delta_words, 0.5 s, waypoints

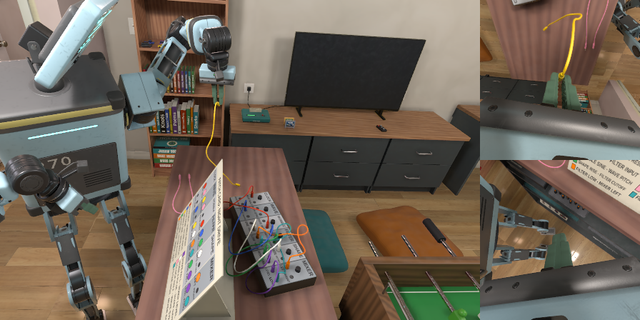R -376 596 610, 33 85 41, 77 0 -63, 0. L -50 397 965, 4 99 15, -99 2 10, 8. Base. Camera 781, 4 55 83, 100 -7 0

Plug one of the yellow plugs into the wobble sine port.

R right 0 open 1 L left 7 up 2 near 5 tipnear 1 cw 1 tipleft 1 close 8 B500500500
